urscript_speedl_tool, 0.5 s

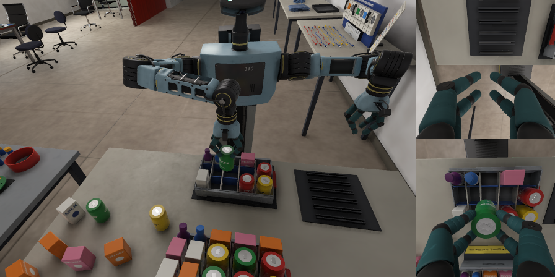R 32 512 520, 0 100 0, 98 0 -18, 30, tips 20 -22 130, 19 24 131, -19 22 131, -19 -21 131. L 486 473 566, 0 100 0, -98 0 18, 14, tips 18 15 131, 19 -15 131, -19 -16 131, -19 15 131. Base. Camera 703, -4 66 75, 100 6 0

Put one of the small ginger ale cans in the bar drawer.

speedl(in_tool([0.032, 0.100, 0.001, -0.01, 0.00, 0.00]), a=5) # right
rq_move(219) # right
set_thumb([0.000, 0.000, 0.000]) # right
set_index([0.000, 0.000, 0.000]) # right
set_middle([0.000, 0.000, 0.000]) # right
set_ring([0.000, 0.000, 0.000]) # right
speedl(in_tool([0.000, -0.001, 0.000, 0.00, 0.00, 0.00]), a=5) # left
rq_move(223) # left
set_thumb([0.000, 0.000, 0.000]) # left
set_index([0.000, 0.000, 0.000]) # left
set_middle([0.000, 0.000, 0.000]) # left
set_ring([0.000, 0.000, 0.000]) # left
set_base([0.000, 0.000, 0.000])
